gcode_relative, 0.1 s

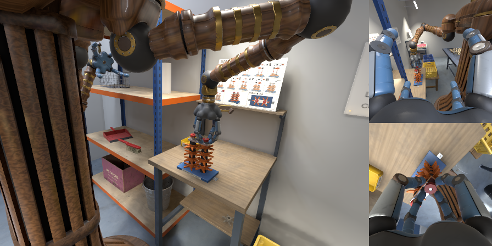R 465 -241 196, 0 0 -100, -100 9 0, 41, tips 0 -31 179, 31 0 179, 0 30 179, -30 -1 179. L 300 303 550, -6 -100 5, -74 7 67, 195, tips 0 110 179, 110 0 179, 0 -110 179, -110 0 179. Base. Camera -200 -653 495, 74 61 -28, 65 -76 4

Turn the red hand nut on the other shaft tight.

T1 G91 G1 X0.0 Y0.0 Z0.0 A0.0 B0.0 C10.4 S41.1
